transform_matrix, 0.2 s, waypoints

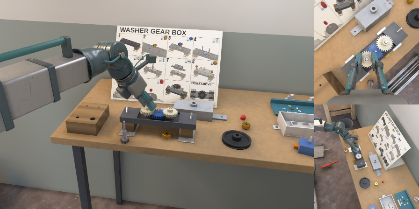R 706 -353 96, 43 -36 -83, -64 -77 0, 25. Camera -53 -495 507, 87 13 -47, 16 -99 2
matrix: 0.634 -0.641 0.433 0.706 -0.529 -0.768 -0.362 -0.353 0.565 0.000 -0.825 0.096; gripper: 0.025

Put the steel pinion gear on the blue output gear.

matrix: 0.635 -0.641 0.432 0.706 -0.530 -0.768 -0.361 -0.353 0.563 0.000 -0.826 0.099; gripper: 0.032
